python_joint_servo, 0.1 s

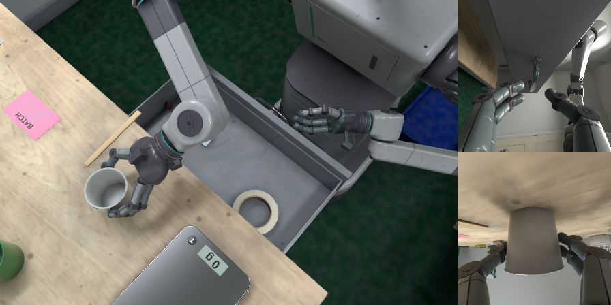R joints 142 27 -122 108 51 -79 20, 794 -133 204, 80 -31 -52, 36 93 0, 73, tips 0 -47 146, 12 43 147, -12 43 147. L joints -4 60 -49 140 -125 -28 -43, 326 11 44, 65 -75 13, -8 11 99, 32, tips 0 25 145, 12 -25 147, -12 -24 147. Torso joints 79. Camera 778 183 866, -28 -28 -92, -67 74 -2
right.servo_j([2.483, 0.465, -2.121, 1.884, 0.893, -1.372, 0.344])
right.gripper.move(0.073)
right.move_thumb(0.000, -0.047, 0.146)
right.move_index(0.012, 0.043, 0.147)
right.move_middle(-0.012, 0.043, 0.147)
left.servo_j([-0.065, 1.045, -0.847, 2.441, -2.180, -0.482, -0.745])
left.gripper.move(0.032)
left.move_thumb(0.000, 0.025, 0.145)
left.move_index(0.012, -0.025, 0.147)
left.move_middle(-0.012, -0.024, 0.147)
torso.move(0.079)

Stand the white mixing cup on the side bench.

right.servo_j([2.481, 0.465, -2.121, 1.883, 0.892, -1.372, 0.343])
right.gripper.move(0.075)
right.move_thumb(0.000, -0.048, 0.146)
right.move_middle(-0.012, 0.044, 0.147)
left.move_index(0.012, -0.024, 0.147)
